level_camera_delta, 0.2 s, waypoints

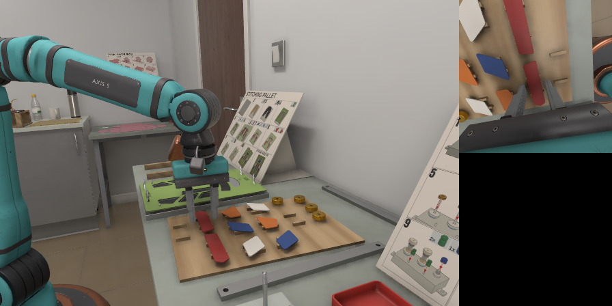R -69 279 600, 0 100 0, -96 0 -28, 38. Camera 310, -1 24 97, 100 4 0

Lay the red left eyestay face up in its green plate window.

R500505501500500500500
